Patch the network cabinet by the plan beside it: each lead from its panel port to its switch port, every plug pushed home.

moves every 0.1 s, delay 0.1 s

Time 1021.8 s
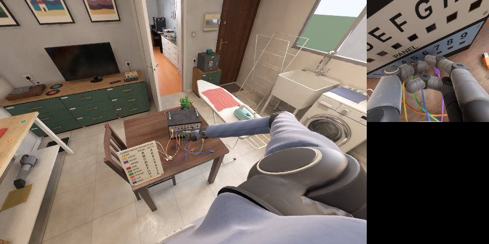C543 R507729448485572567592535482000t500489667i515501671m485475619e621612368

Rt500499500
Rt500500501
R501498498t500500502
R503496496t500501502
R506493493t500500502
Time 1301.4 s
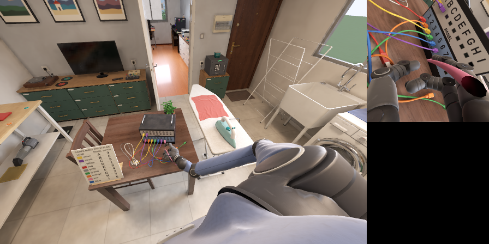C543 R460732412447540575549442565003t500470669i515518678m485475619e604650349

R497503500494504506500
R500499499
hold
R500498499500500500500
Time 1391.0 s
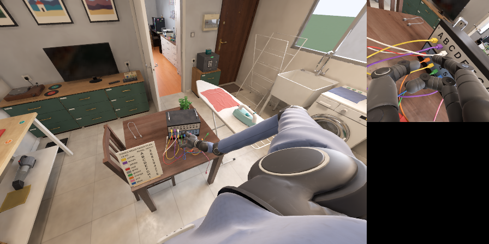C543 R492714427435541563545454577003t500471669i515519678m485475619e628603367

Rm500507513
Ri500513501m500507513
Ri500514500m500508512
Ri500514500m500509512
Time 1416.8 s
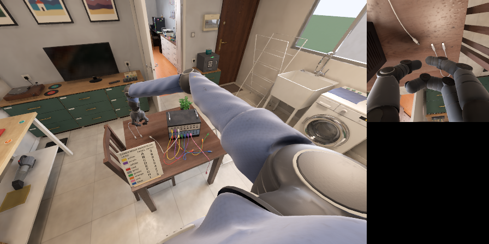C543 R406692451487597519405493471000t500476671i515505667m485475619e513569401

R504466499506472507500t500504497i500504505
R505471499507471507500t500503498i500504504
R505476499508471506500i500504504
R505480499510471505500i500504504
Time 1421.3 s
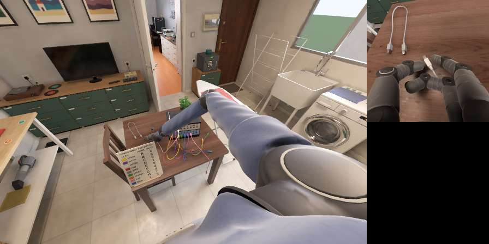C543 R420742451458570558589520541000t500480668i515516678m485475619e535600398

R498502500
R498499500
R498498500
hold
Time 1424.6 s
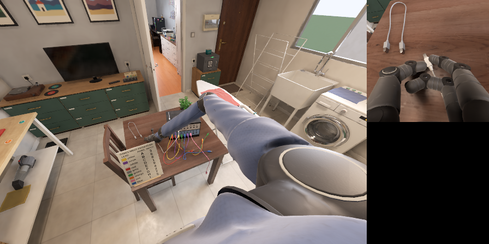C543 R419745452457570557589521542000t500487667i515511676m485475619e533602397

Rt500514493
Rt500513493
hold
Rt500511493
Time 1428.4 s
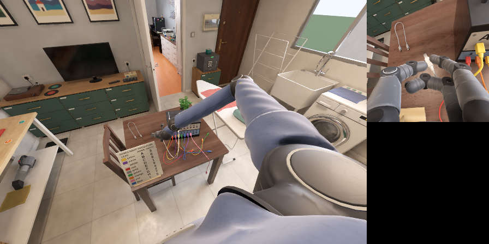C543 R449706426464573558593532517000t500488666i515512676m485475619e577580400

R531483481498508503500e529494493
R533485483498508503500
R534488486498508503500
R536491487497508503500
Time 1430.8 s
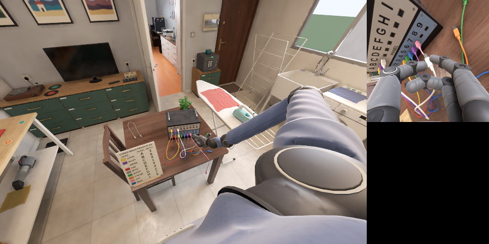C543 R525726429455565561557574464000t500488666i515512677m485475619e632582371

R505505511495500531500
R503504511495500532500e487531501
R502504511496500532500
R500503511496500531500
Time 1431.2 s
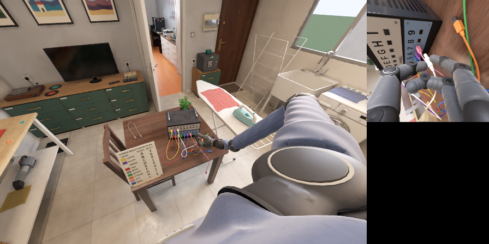C543 R526729435430544556521588457000t500488666i515512677m485475619e628593371

R498504514496500527500
R495504517498500521500
R495503513499500514500
R496502507499501508500
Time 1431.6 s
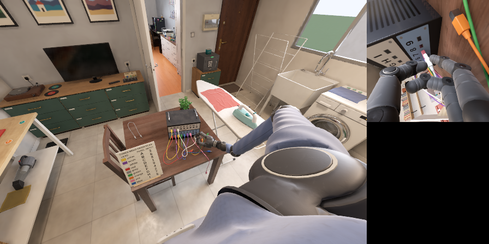C543 R525730442418521554491587452000t500488666i515512677m485475619e620610370

R498499503500501504500
R499498502501501502500
hold
R499499499
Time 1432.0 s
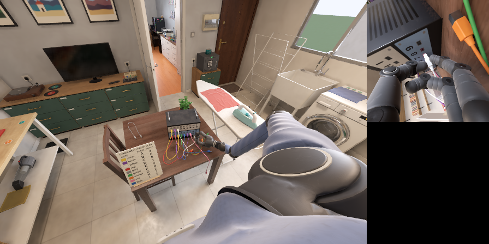C543 R525731444418516554485586452000t500488666i515512677m485475619e619613369

hold
hold
hold
R499498501
R499498504
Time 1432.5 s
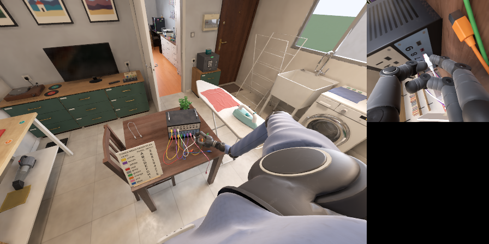C543 R524731444418516555485587452000t500488666i515512677m485475619e618613369

R499498505
R499498504499499500500
R499498503
R499498502
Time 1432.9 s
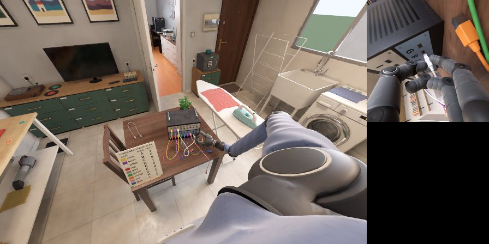C543 R524731446417517554486586451000t500488666i515512677m485475619e618613370

R499498501
R499498501
hold
hold
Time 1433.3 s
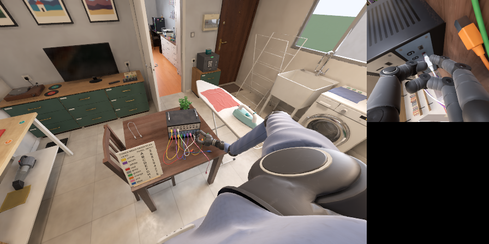C543 R524731447417517554486586451000t500488666i515512677m485475619e617613370

R500498499
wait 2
R500497499
R500496500
hold
R499497501e495503502
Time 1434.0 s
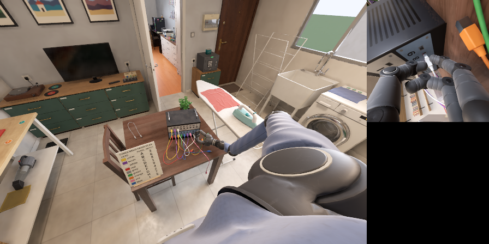C543 R524730447417517554486586451000t500488666i515512677m485475619e617613370

R499498501e493504503
R498498501
R499498500
R500498500
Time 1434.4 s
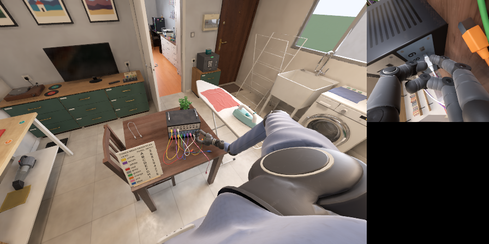C543 R524730448417517554486586451000t500488666i515512677m485475619e616613371

R500498501
hold
R499498502
R499498503
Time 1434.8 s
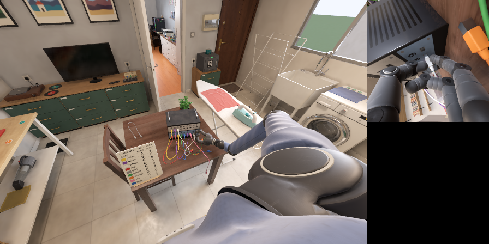C543 R524730449417517554486586451000t500488666i515513677m485475619e616613371

R499498504
R499498504
hold
hold
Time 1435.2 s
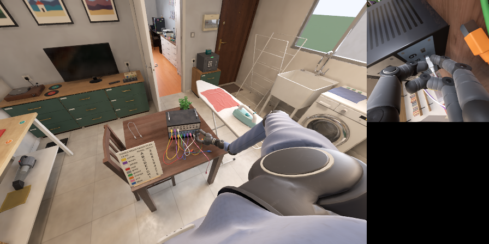C543 R523731450417517554486586451000t500490665i515514677m485475619e616613371

hold
hold
hold
hold
R500497499
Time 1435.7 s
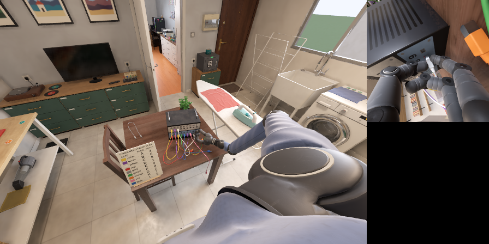C543 R523731450417517554486586451000t500490665i515514677m485475619e616613371

R500497498
R500497498
hold
hold
hold
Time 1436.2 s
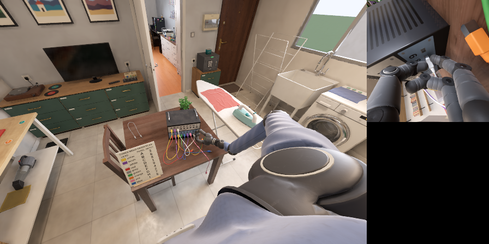C543 R524730449417517554486586451000t500489665i515514677m485475619e616613371

R499498497
hold
R498497498
hold
hold
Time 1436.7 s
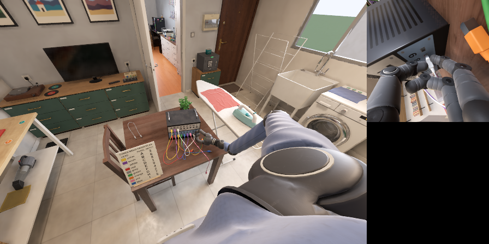C543 R523730449417517554486586451000t500489665i515514677m485475619e616612371

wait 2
R500498499
R500497500
hold
R499498500
R499498500
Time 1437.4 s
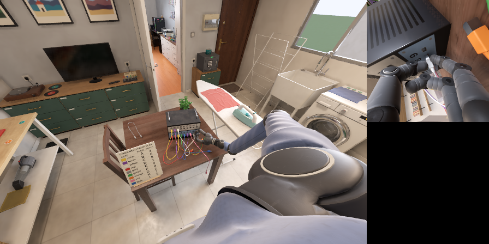C543 R523730449417517554486586451000t500489665i515514677m485475619e616612371

R499498501
hold
R500498500
R500498500
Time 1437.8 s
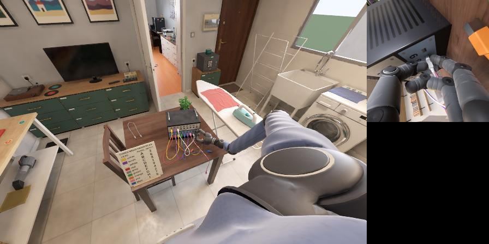C543 R523730450417517554486586451000t500489665i515514677m485475619e616612371

hold
hold
R500498501
hold
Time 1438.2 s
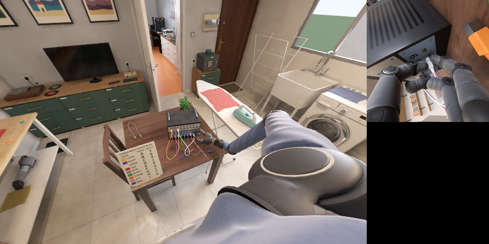C543 R523730450417517554486586451000t500489665i515514677m485475619e616613371

R499499502
hold
R500498502
hold
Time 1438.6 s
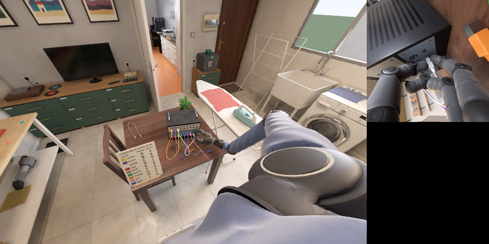C543 R523730450417517554486586451000t500490665i515514677m485475619e616613371

R499498503
hold
hold
hold
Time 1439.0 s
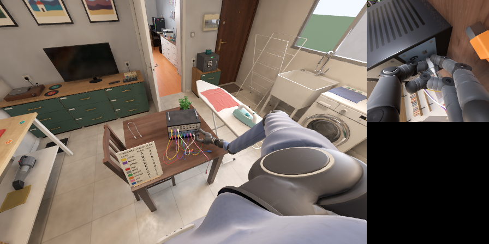C543 R523730451417517554486586451000t500490665i515514677m485475619e615613371

hold
R499498501
hold
R499498501
hold
R499498502
R498498502
hold
R499498503
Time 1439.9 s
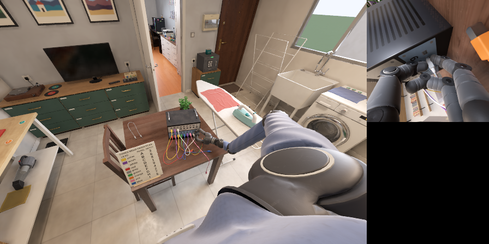C543 R523730451417517554486586451000t500490665i515514677m485475619e615613372

hold
Rt500497504
hold
Rt500497504
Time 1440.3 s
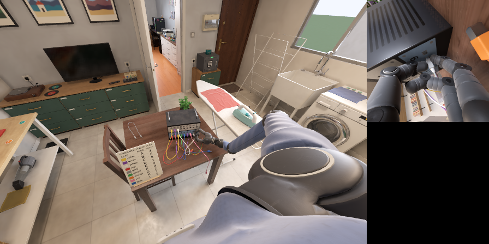C543 R523730451417517553486586450000t500487667i515513676m485475619e615613372

Rt500499500
Rt500502497
hold
R500496502t500502497
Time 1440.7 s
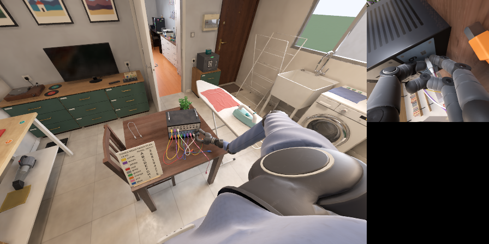C543 R523731451417517553486586450000t500486667i515512676m485475619e615613371

R500496501t500504496
R500496500t500505496
Rt500508495
Rt500510494
R500497500t500512494
Rt500513493
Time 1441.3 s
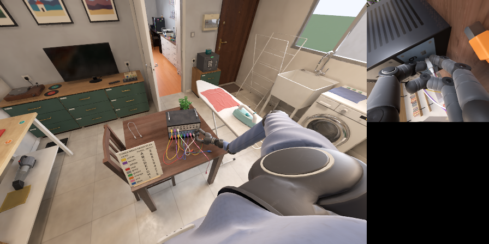C543 R523731451417517554486586451000t500487665i515512676m485475619e615613371

Rt500514493
Rt500515493
R500498499
Rt500493501i500499498
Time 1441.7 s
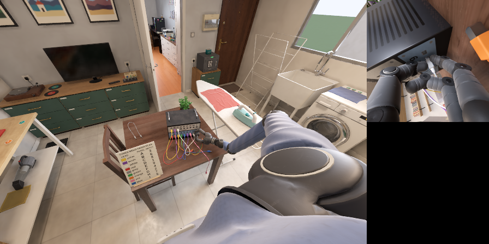C543 R523730451417517554486586451000t500490665i515514677m485475619e615613371

Rt500485503i500510500
Rt500486502i500511500
Rt500489501i500513502
Rt500494499i500502501
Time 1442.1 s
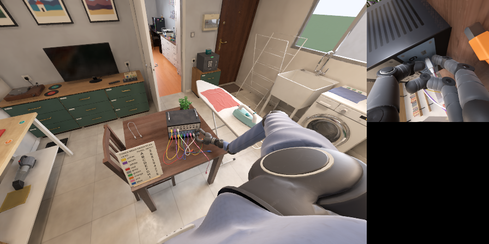C543 R523731451417517554486586451000t500480667i515523677m485475619e615613371

Rt500500498i500496500
Rt500506497i500493500
Rt500511496
Rt500515496
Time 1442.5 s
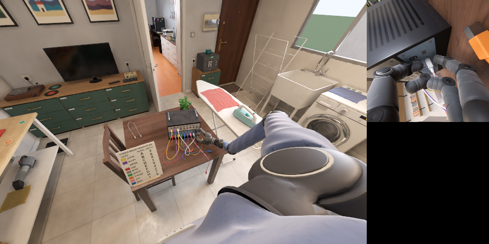C543 R523730451417517554486586451000t500481664i515520677m485475619e615613371

Rt500506501
Rt500497504
Rt500489507
Rt500490505
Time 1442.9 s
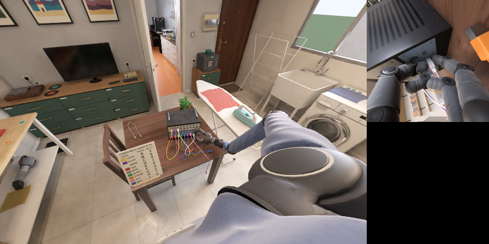C543 R523730451417517554486586451000t500487665i515519678m485475619e615613371

Rt500495503
R500497499t500498500
R501497498t500500497
R501498496t500499497
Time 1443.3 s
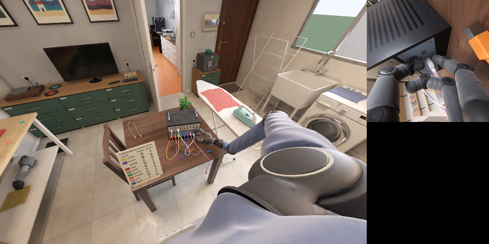C543 R523730451417517554486586451000t500482668i515519678m485475619e616613371

R501498495t500501497
R501498496t500501501
Rt500501502
Rt500500503
